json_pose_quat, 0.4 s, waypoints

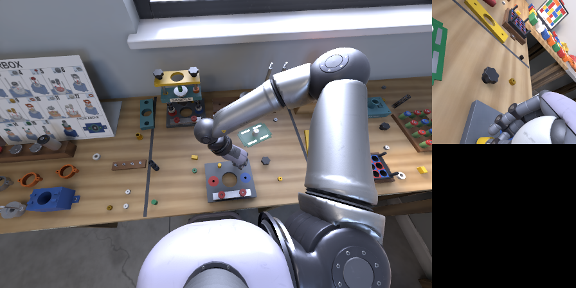R 321 -100 51, 0 0 -100, -41 -91 0, 1, tips 13 32 105, 20 47 105, 5 44 104, -8 33 55. Base. Head -6 63. Camera 112 -7 615, 45 -5 -89, -10 -99 0
{"arm": {"position": [0.321, -0.100, 0.051], "rotation": [0.000, -0.977, 0.212, 0.000], "gripper": 0.001, "thumb": [0.013, 0.032, 0.105], "index": [0.020, 0.047, 0.105], "middle": [0.005, 0.044, 0.104], "ring": [-0.008, 0.033, 0.055]}, "base": [0.000, 0.000, 0.000], "head": [-0.100, 1.098]}

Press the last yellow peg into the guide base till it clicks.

{"arm": {"position": [0.324, -0.102, 0.044], "rotation": [0.001, -0.977, 0.212, 0.000], "gripper": 0.005, "thumb": [0.014, 0.033, 0.104], "middle": [0.006, 0.056, 0.110]}, "head": [-0.099, 1.096]}
